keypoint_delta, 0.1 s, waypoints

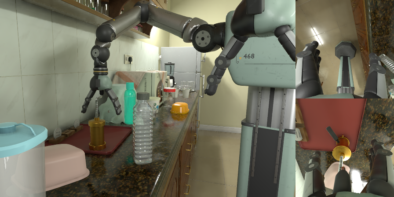R -194 191 894, 0 100 -1, 100 0 -3, 126, tips 0 -75 145, 23 74 147, 0 74 147, -23 74 147. L 175 39 345, 0 100 0, -79 0 61, 126, tips 0 76 145, 23 -74 147, 0 -74 147, -23 -74 147. Base. Camera 1191, 0 16 99, 100 -1 0

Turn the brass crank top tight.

R516506476560500609442499395t500500500i500500500m500500500r500500500 L498501499 B500500500
